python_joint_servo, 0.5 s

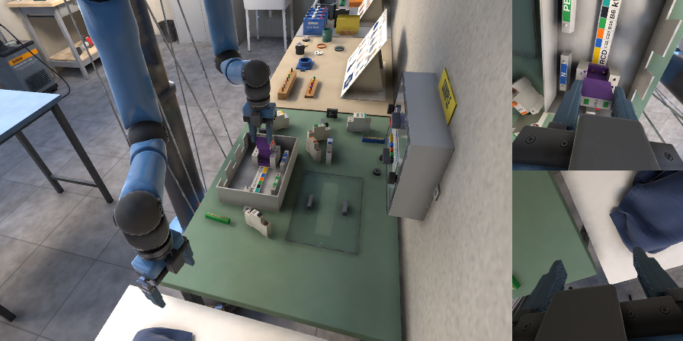R joints 48 11 96 0 -107 -48, 361 -529 131, 0 0 -100, 0 -100 0, 94. L joints -43 -3 114 0 -111 -37, 321 -6 138, 0 0 -100, -98 -18 0, 43. Torso joints 832. Base. Camera 719 -727 738, -38 64 -67, 89 45 -8
right.servo_j([0.838, 0.193, 1.677, -0.001, -1.870, -0.838])
right.gripper.move(0.094)
left.servo_j([-0.744, -0.055, 1.993, -0.002, -1.937, -0.648])
left.gripper.move(0.043)
torso.move(0.832)
base.move(0.000, 0.000, 0.000)

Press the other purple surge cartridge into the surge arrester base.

right.servo_j([0.838, 0.193, 1.678, 0.000, -1.871, -0.838])
left.servo_j([-0.770, -0.082, 1.975, -0.031, -1.869, -0.635])
left.gripper.move(0.032)
